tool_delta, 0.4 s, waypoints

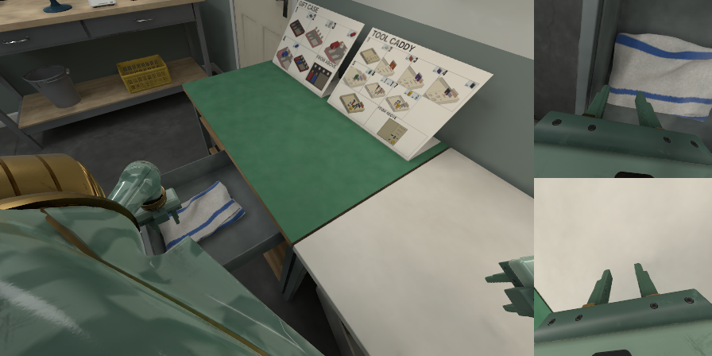R 468 474 82, 22 96 19, 20 14 -97, 40. L -302 597 289, -7 100 -5, 82 8 57, 46. Base. Head 38 52. Camera 1350, 0 79 62, 100 0 0

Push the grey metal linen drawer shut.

R500500500 L505472415473500505500 B500500500 E500500
